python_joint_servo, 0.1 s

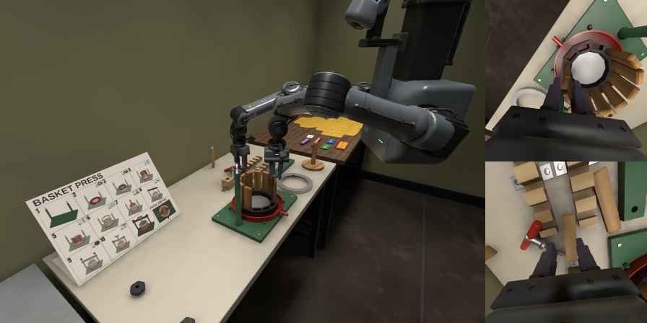R joints 94 20 -118 54 -74 17 70, 621 -256 75, -3 -5 -100, -82 57 0, 39. L joints 112 11 -113 100 -68 18 88, 455 25 173, 0 0 -100, 100 1 0, 24. Torso joints 349. Base. Camera 516 904 664, 7 -90 -44, -100 -7 -2
right.servo_j([1.637, 0.343, -2.051, 0.945, -1.289, 0.290, 1.229])
right.gripper.move(0.039)
left.servo_j([1.952, 0.200, -1.969, 1.746, -1.191, 0.314, 1.538])
left.gripper.move(0.024)
torso.move(0.349)
base.move(0.000, 0.000, 0.000)

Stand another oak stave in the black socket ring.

right.servo_j([1.622, 0.359, -2.029, 0.972, -1.264, 0.262, 1.274])
left.servo_j([1.952, 0.201, -1.968, 1.748, -1.191, 0.314, 1.539])
